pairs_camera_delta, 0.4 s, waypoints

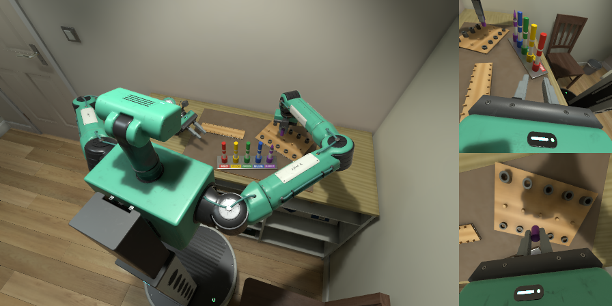R 273 -114 1248, 1 59 81, 96 21 -17, 18. L -139 -92 1205, 75 66 4, -56 66 -49, 30. Base. Camera 1044, -1 -60 -80

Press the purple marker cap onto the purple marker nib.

R: position x=-48 y=+27 z=-104 rotation rx=-0.2 ry=-0.1 rz=+0.2 grip=-17 | L: position x=+0 y=+0 z=+0 rotation rx=+0.0 ry=-0.1 rz=+0.0 | base forward=+0 left=+0 turn_left=+0.0
